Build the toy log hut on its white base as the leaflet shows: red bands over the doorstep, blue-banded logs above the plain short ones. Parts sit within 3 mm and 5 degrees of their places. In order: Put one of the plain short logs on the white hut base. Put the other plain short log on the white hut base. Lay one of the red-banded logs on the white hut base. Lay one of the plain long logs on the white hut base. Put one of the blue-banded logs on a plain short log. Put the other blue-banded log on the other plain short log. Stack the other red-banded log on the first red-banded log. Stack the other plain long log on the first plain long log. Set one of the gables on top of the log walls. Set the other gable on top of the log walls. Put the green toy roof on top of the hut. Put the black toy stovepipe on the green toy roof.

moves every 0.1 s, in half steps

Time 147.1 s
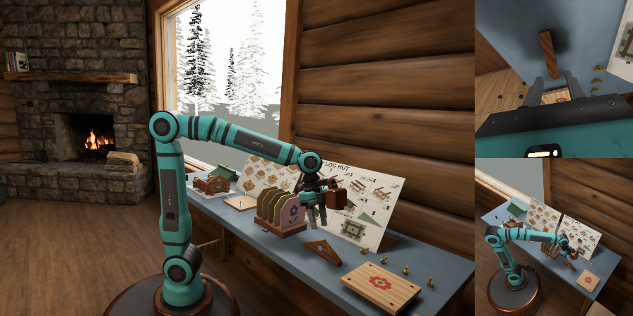C512 R573608473517595473584500554043

hold
hold
hold
R499510498
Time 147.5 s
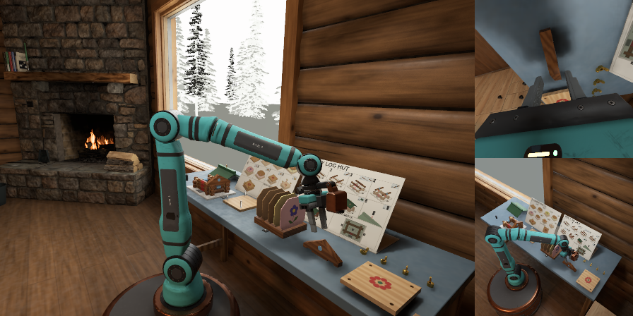C512 R573609472517595472584500554043

R502522493
R505538488
R507544486
R509550485
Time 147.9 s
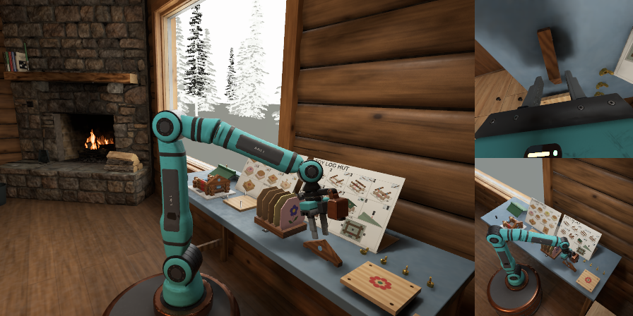C512 R574616470517595472584500554043

R509550485
R507546486
R503538489
R502526493
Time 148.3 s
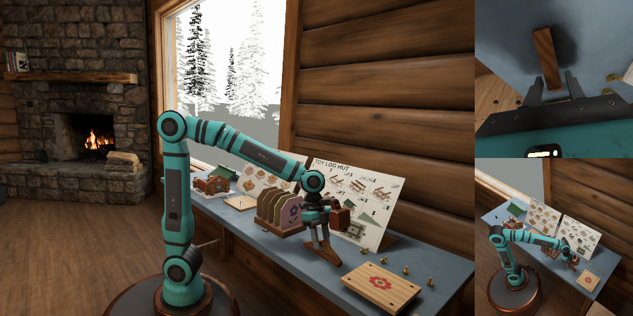C512 R576624468517595472584500554043

R501514496
R501506498
hold
hold
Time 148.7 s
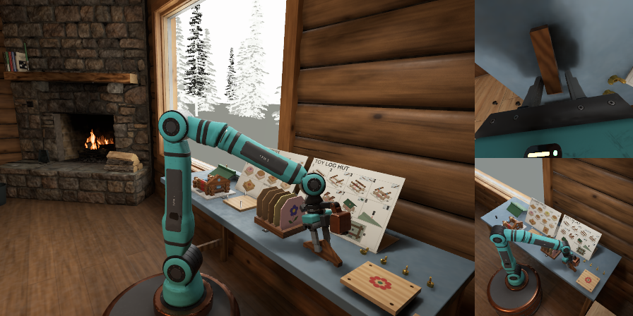C512 R576625468517595472584500554043

hold
R496498501502500499460
R496498501502500499460
R498498499500500500460
hold
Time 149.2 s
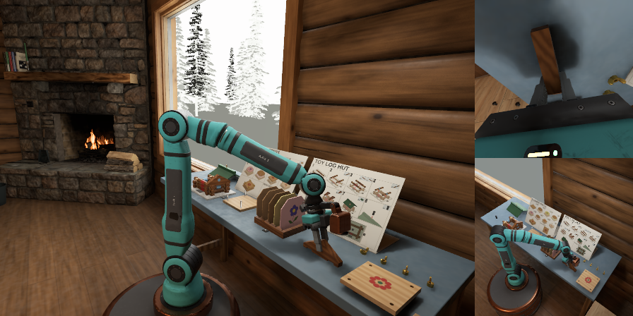C512 R576625468518595473584500554024

hold
hold
R498496501499500498500
hold
hold
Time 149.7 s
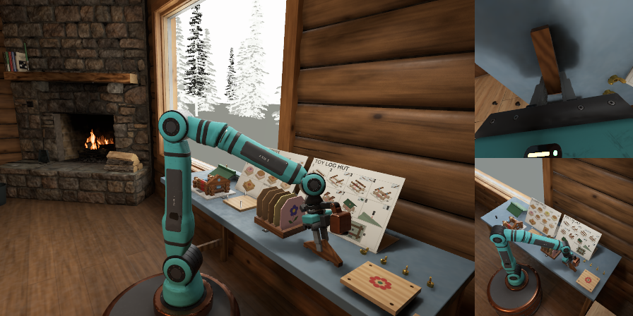C512 R576625467518595473584500554023

R490468492
R479438485500498500500
R452402484500494500500
R425388491500488500500
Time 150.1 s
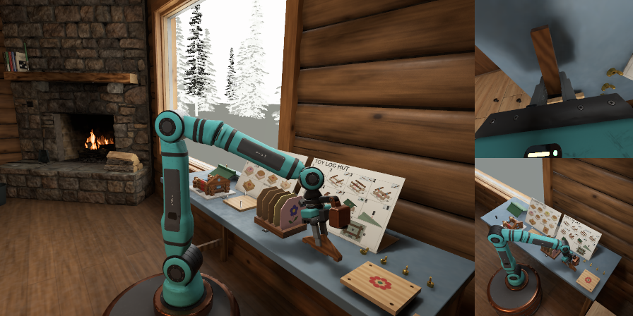C512 R574617466518595473583500555023

R394392514500482500500
R375408537500478500500
R365428559500476500500
R363444576500474500500
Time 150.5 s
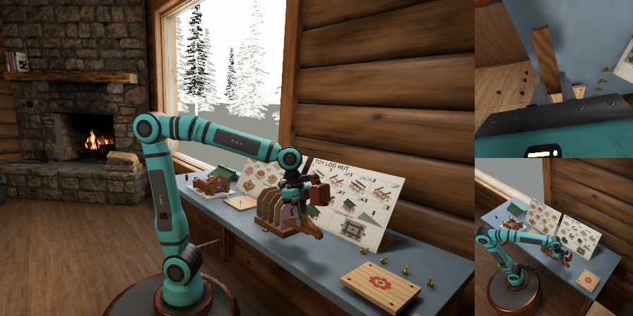C512 R554601470522594475576500565023

R364456588500472500500
R369464597501468502500
R373470604501466502500
R380474611502466501500
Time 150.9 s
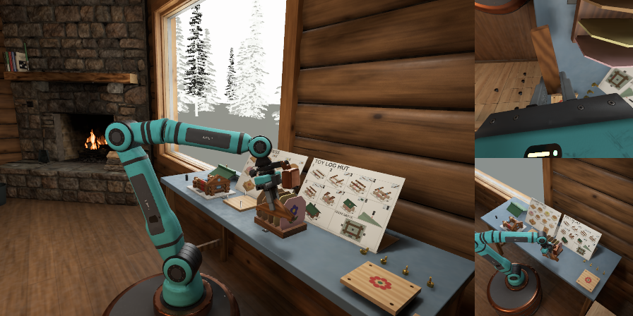C512 R532594487526594478563500577023

R391478610502466501500
R402480607502468501500
R417482599502470501500
R431484589502474501500
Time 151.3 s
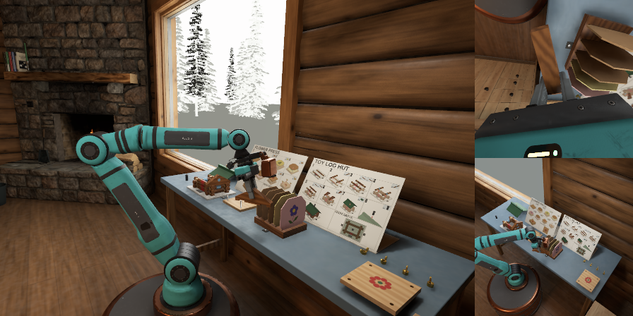C512 R514590505529594483548501588023

R441488582502476501500
R448490578502476501500
R454490576502478501500
R457490573502478501500
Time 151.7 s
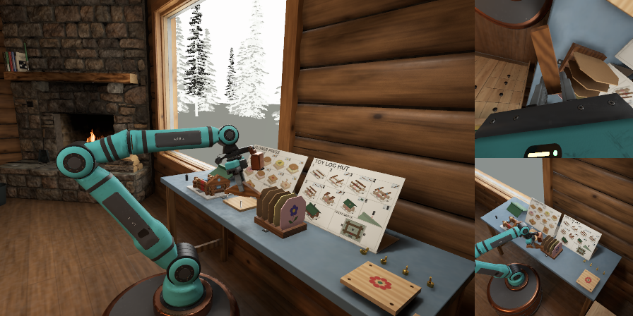C512 R505588519531594488535501594023

R459490573502480501500
R459492573502480501500
R462492574502480501500
R463492578501478502500
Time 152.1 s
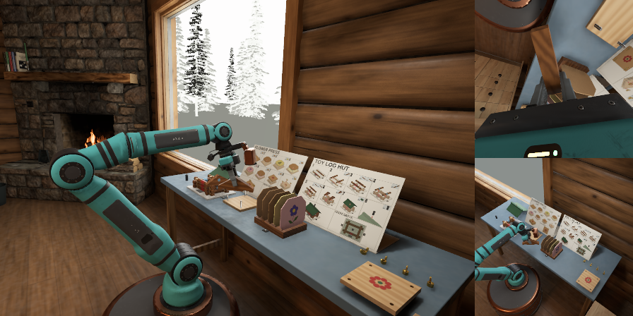C512 R498587531533594492524500597023

R463492580501478502500
R463492580501478502500
R464494582502478501500
R463494586502478501500
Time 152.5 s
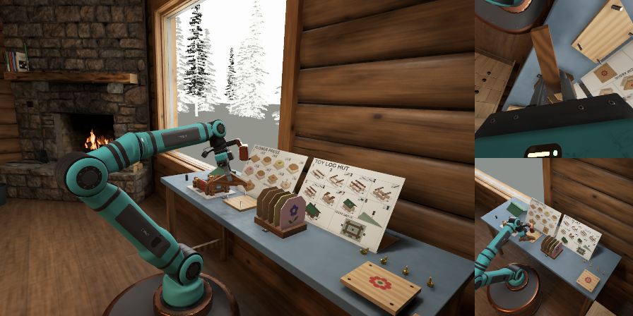C512 R491585544533594496511500599023

R462494591502478501500
R460494598501476502500
R455494609501472502500
R452494623501470502500
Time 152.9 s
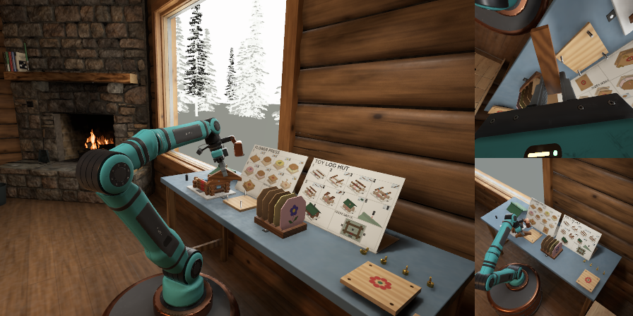C512 R485584560534594501497500600023

R446496639501466502500
R443498652501464502500
R439502661501464502500
R438504663501464502500
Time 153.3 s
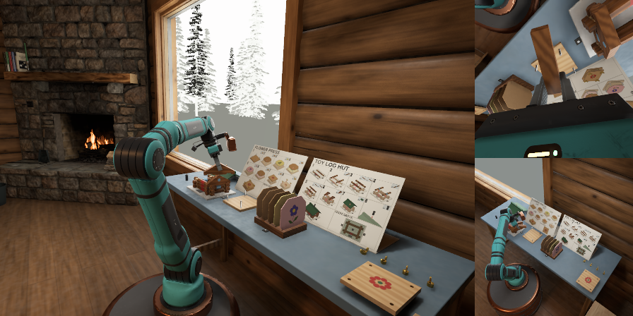C512 R476584583533594507477501597023

R436510664501466502500
R436514664501466502500
R436522664502470501500
R438528662502470501500
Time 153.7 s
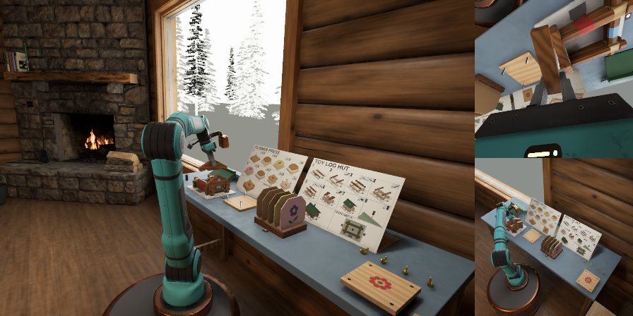C512 R466586611530594513458501591023

R436538656502474501500
R437546651502476501500
R440556638502480501500
R448564622502482501500
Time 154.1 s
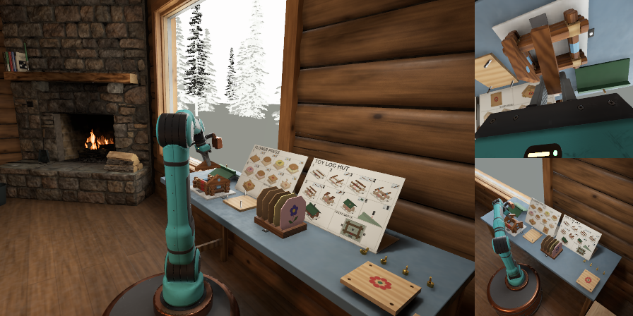C512 R456593637528594517445501584023

R460564589
R474560557
R486542526500498500500
R494522510
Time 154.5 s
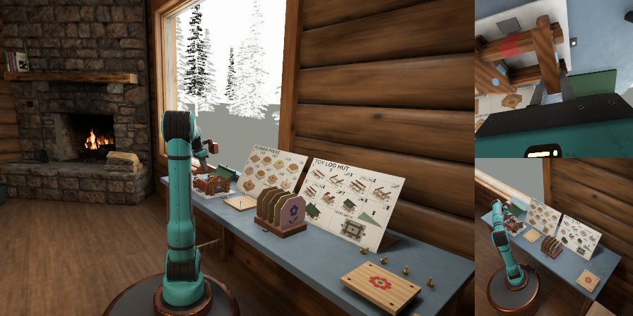C512 R450604649527594519441500581023

hold
hold
hold
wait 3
R501496496
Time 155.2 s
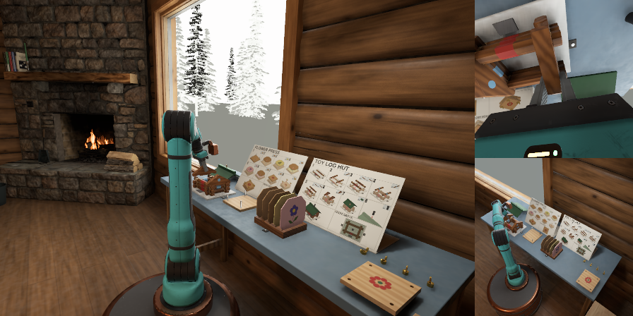C512 R450605650527595519441501581023

hold
hold
R501498496
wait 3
R499502498
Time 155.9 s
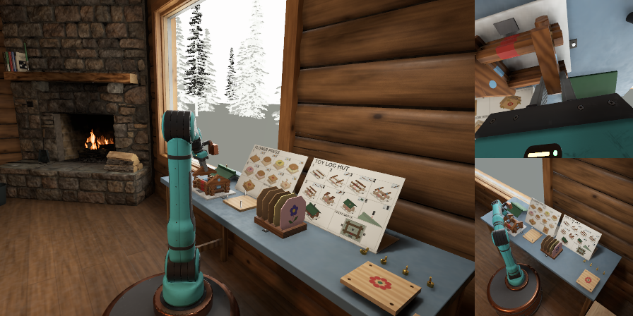C512 R450605649527595519441500581023

R501506498
R501510498
R501512498
R499512498
